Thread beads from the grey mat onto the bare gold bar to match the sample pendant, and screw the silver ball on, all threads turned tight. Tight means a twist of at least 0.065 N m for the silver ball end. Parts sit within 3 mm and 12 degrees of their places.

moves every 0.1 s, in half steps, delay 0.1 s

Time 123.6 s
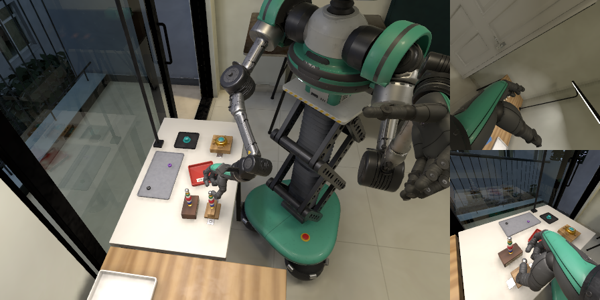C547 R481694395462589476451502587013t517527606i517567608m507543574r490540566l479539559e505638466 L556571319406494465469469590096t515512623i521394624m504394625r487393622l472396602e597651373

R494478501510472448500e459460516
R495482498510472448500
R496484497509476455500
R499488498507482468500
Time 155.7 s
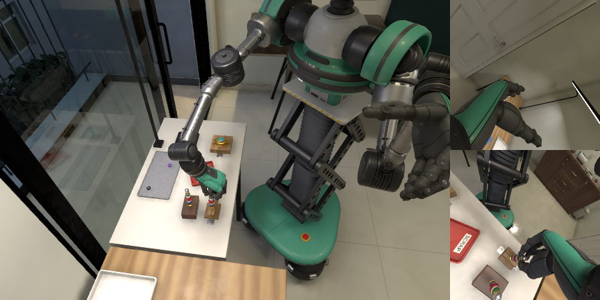C547 R481697395477597504596523485005t515537624i524557625m506557625r491541565l479539558e497625467 L556571319406494465469469590096t515512623i521394624m504394625r487393622l472396602e597651373

R499496498500616500500t502509497i499495498r500500497l501500497e436504589
R498498501497616499500t502508498m500495498r499500497
R498498501497612499500l500500498e457488567
R499498498497610499500r500500497l500500498
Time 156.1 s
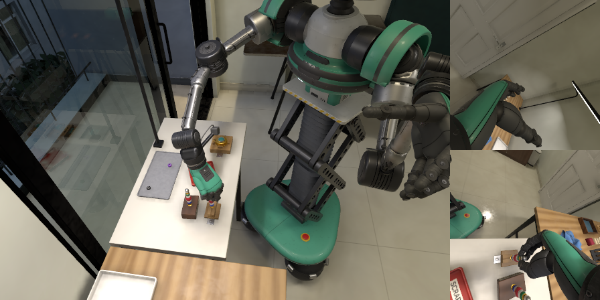C547 R481697395487597520552524418004t515538624i524557625m506557625r490540561l479539555e486625483 L556571319406494465469469590096t515512623i521394624m504394625r487393622l472396602e597651373

R499498498499606498500
R500500500499602498500r500501497l500501498
R498498501500604500500e495516518
R497498499500608500500
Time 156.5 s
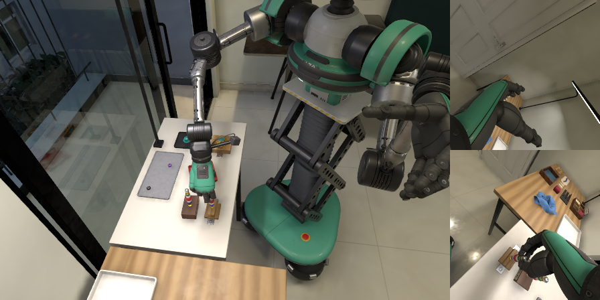C547 R482697395505597523481523405004t515538624i524557625m506557625r490541558l479540553e483624489 L556571319406494465469469590096t515512623i521394624m504394625r487393622l472396602e597651373

R496500500500614500500r500501498l500501499
R498498501500616500500
R499498503500616500500
R501498502500616500500r499501499l500501499
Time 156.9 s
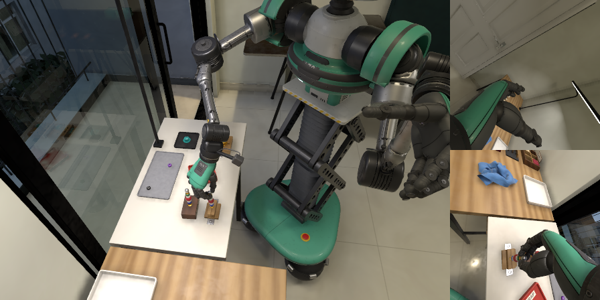C547 R482697395520597511416522451004t515538624i524557625m506557625r490542557l478541552e485627485 L556571319406494465469469590096t515512623i521394624m504394625r487393622l472396602e597651373

R501500502502616499500e534510446
R501500502502616499500
R502500504502616499500e542502440
R503500505501616497500
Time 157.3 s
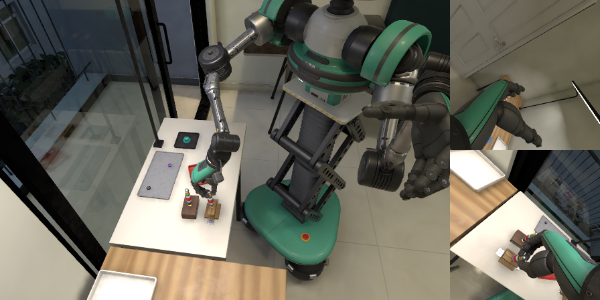C547 R482697394521597492408523531004t515538624i524557625m506556625r490542556l478542551e493629474 L556571319406494465469469590096t515512623i521394624m504394625r487393622l472396602e597651373

R502498504501616497500
R504500503503616496500e553492439
R505502502504614498500e557476439
R504498500502612499500
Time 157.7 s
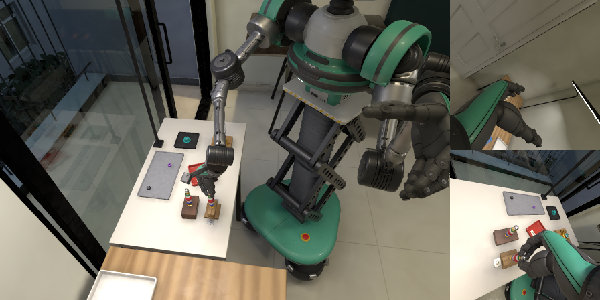C547 R481697394509597479464523590004t515538624i524557625m506556625r489542556l478542551e504628462 L556571319406494465469469590096t515512623i521394624m504394625r487393622l472396602e597651373

R504498500500594500500
R504500503500568500500
R500500504500538500500
hold
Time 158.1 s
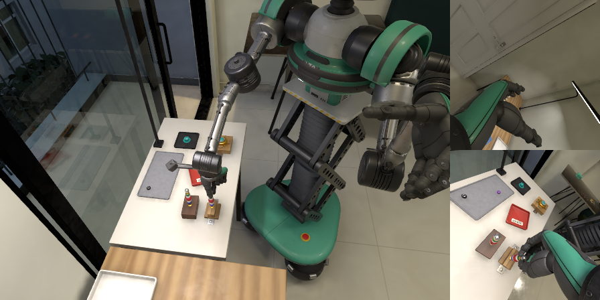C547 R482697395497597478514523596004t515538624i524557625m506556625r489542556l478542551e513625454 L556571319406494465469469590096t515512623i521394624m504394625r487393622l472396602e597651373

Rt503508497r500501500
hold
hold
R500498500t502506498i499496499
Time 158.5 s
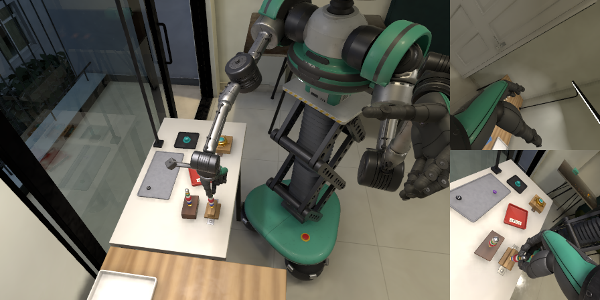C547 R482697395497597477515523596004t516538624i524557625m506556625r490543556l478542551e513625454 L556571319406494465469469590096t515512623i521394624m504394625r487393622l472396602e597651373

R500496500t501502500i500499500m500499500
R500496500500498500500t500499500i500501500m500501500
R499498498500494500500m500501500
R497498499501476502500t500499500i500502500m500502500
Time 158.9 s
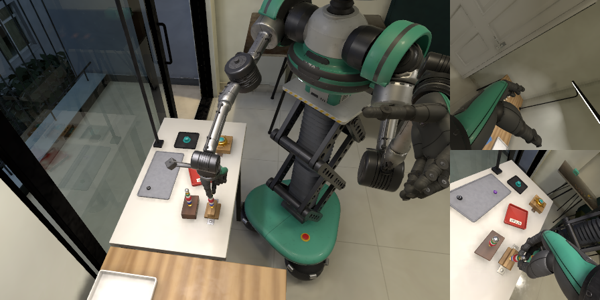C547 R481697395497597477513523597007t516536624i524559625m506557625r490543556l478542551e513625454 L556571319406494465469469590096t515512623i521394624m504394625r487393622l472396602e597651373

R498498501503454501500t500498500i500502500m500503500e469502519
R498500501503426501500t500494500i500505500m500506500r500499501l500500501
R497500499503404501500i500506500m500506500r500498503l500498504
R499500498505396502500t500495500i499504500r501497504l501497504
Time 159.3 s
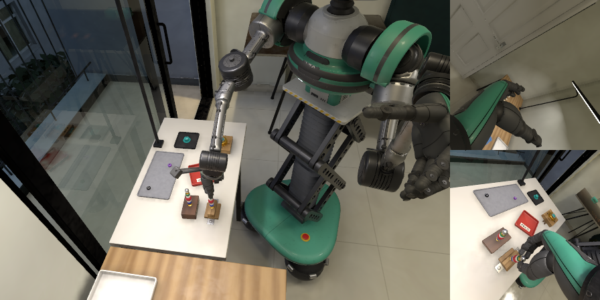C547 R481696394507598480463521591016t516531624i524563625m506563625r490542557l478541552e505626461 L556571319406494465469469590096t515512623i521394624m504394625r487393622l472396602e597651373

R500498500504394505500r500499506l501499503e449488541
R502498499502392504500r500499505
R500498500502394504500r500499503l500500502
R502498499503394505500r500500502
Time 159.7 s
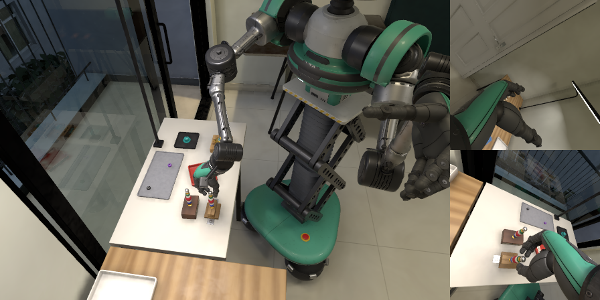C547 R482696395516599493409517537021t516529624i523565625m506565625r490540563l478540556e494624471 L556571319406494465469469590096t515512623i521394624m504394625r487393622l472396602e597651373

R501498497501394506500r500500502l500500502
R502500499500394504500
R502498499499392503500r500500502l500500502e462480559
R502498499497392504500
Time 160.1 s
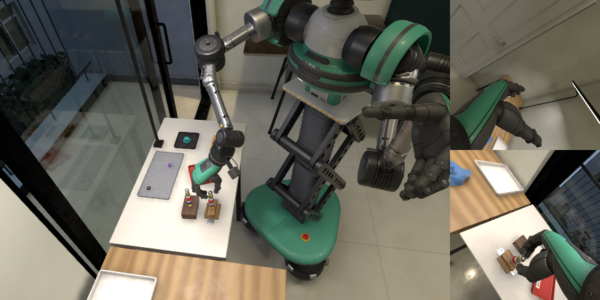C547 R482696395513599506409514460021t516529624i523565625m506565625r490540566l478540558e485620483 L556571319406494465469469590096t515512623i521394624m504394625r487393622l472396602e597651373

R501498502495394504500
R501500502495398503500l501500501e479486548
R500500500496402500500
R499496498496410500500l501499501
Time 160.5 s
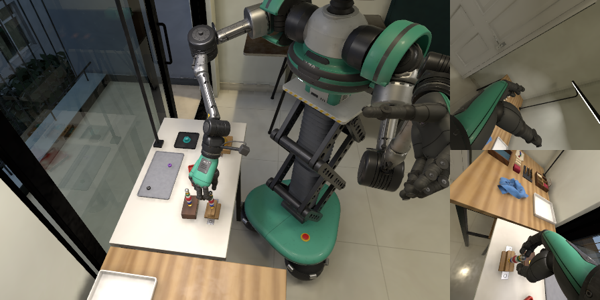C547 R482696395504599510462511408021t516529624i523565625m506565625r490540566l479540559e480617492 L556571319406494465469469590096t515512623i521394624m504394625r487393622l472396602e597651373

R497498499496418500500
R497498499496424500500
R497498499495424498500
R500498500495422498500
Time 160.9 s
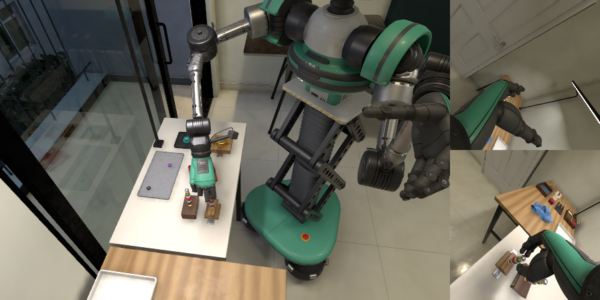C547 R481696395499600508520508402021t516529624i523565625m506565625r490540567l479539560e481621494 L556571319406494465469469590096t515512623i521394624m504394625r487393622l472396602e597651373

R500498500496424500500
R500500500497434499500
R500500500497448499500
R502500499497472499500
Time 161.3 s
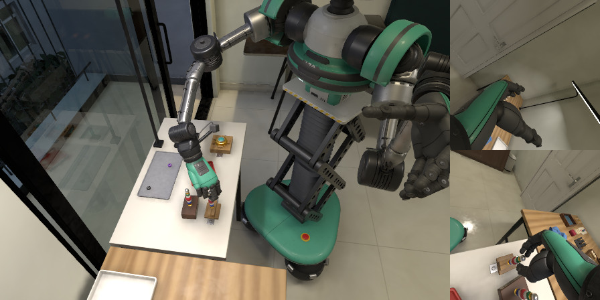C547 R481696395497600504563505422021t516529624i523565625m506565625r490540567l479539560e484627488 L556571319406494465469469590096t515512623i521394624m504394625r487393622l472396602e597651373

hold
hold
hold
hold
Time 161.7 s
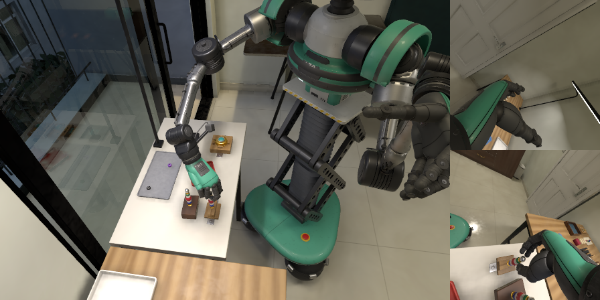C547 R482696395497600504566505425021t516529624i523565625m506565625r490540567l479539560e485627487 L556571319406494465469469590096t515512623i521394624m504394625r487393622l472396602e597651373

R498500501501500502500t499503500i500497500m500496500
Rt499504500i500496500m500495500
R499498503t500504500i500496500m500495500
Rt500504500i500496500m500495500
R500500500500502500500t500504500i500496500m500495500
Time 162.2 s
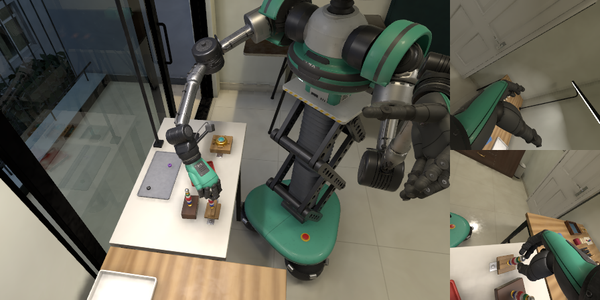C547 R481696395496600504566505425012t515533624i523561625m506560625r490540567l479539560e485627487 L556571319406494465469469590096t515512623i521394624m504394625r487393622l472396602e597651373

R500500500500506500500t500504500i500496500m500495500
R500500500500524500500t500499500i500495500m500499500
R500500500500546500500t500502499i500499500m500499499
R501500502502564499500t501507498i500499499m500497498r500500498l500500499
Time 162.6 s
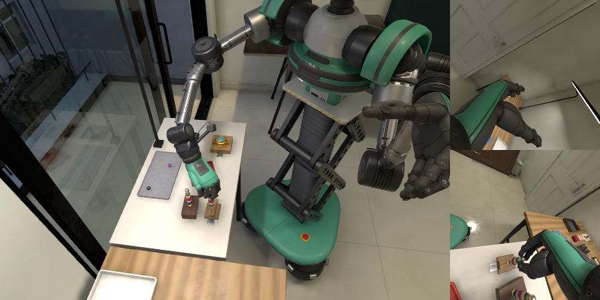C547 R481696395497600505555506417008t515533625i524557626m506557626r490540567l479539560e483626491 L556571319406494465469469590096t515512623i521394624m504394625r487393622l472396602e597651373

R501500502502574499500t502512497i499498499m500495498r500500497l500500497
R503500501500578500500t502511497i499497498r500500497l501500497e485478529
R504500498497578499500i499496498r500500497e493504523
R502500499499580498500t501508497i499495498r500500497l501501497
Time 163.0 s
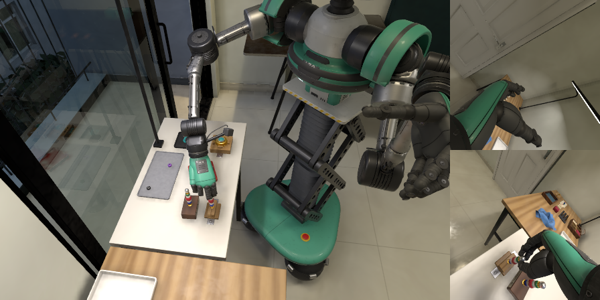C547 R482696395499600506505506400006t515536624i524558625m507556625r490540564l479539557e480624497 L556571319406494465469469590096t515512623i521394624m504394625r487393622l472396602e597651373

R500498500500586500500r500500497
R499498498500594500500r500500497l500500498
R500498496500600500500r500500497l500500498
R501498497500606500500
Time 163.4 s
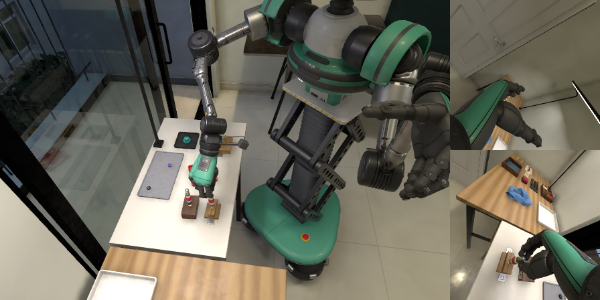C547 R482696395504600505444506418006t515536624i524558625m507556625r490540560l479539554e482627494 L556571319406494465469469590096t515512623i521394624m504394625r487393622l472396602e597651373

R499498498500612500500
R499500498502612499500r500501498l500501498e544520421
R501500497502612499500
R502500499502612499500
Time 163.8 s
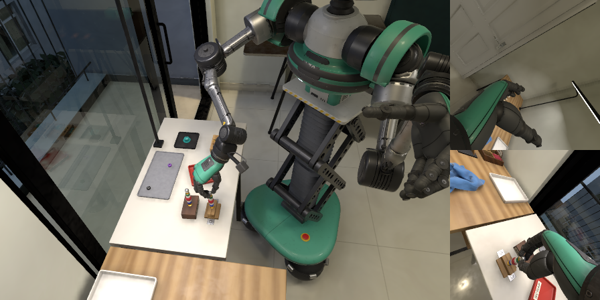C547 R482696394506600500404506474006t515536624i524558625m507556625r491540558l479540553e488631484 L556571319406494465469469590096t515512623i521394624m504394625r487393622l472396602e597651373

R503500501504612498500r499501499l500501499e569508413
R503502501504610498500e573482411
R500500500502604499500
R500498500502584499500i499496499r500502499
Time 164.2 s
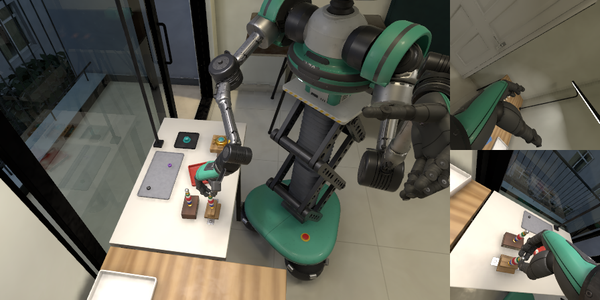C547 R481696394504600496421506560006t515536624i524558625m507556625r490541556l478541551e506631462 L556571319406494465469469590096t515512623i521394624m504394625r487393622l472396602e597651373

R504500503502560499500
R502500504502530499500
R499500503500510500500t502507499
Rt502505499i499497499m499496498r500500501l500500501
